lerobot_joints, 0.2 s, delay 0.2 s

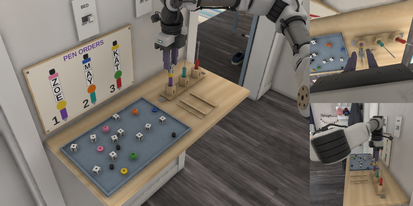R joints 51 103 -79 107 -74 97 -125, 703 38 136, 0 0 -100, 5 -100 0, 29. Torso joints 557. Camera 170 684 670, 52 -56 -65, -73 -68 -1
{"j1.pos": 50.6, "j2.pos": 103.4, "j3.pos": -78.7, "j4.pos": 106.6, "j5.pos": -73.6, "j6.pos": 96.9, "j7.pos": -124.6, "grip.pos": 26, "t1.pos": 556.8}

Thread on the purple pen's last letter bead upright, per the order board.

{"j1.pos": 50.4, "j2.pos": 104.5, "j3.pos": -77.3, "j4.pos": 105.6, "j5.pos": -72.3, "j6.pos": 98.1, "j7.pos": -124.8, "grip.pos": 26, "t1.pos": 556.8}
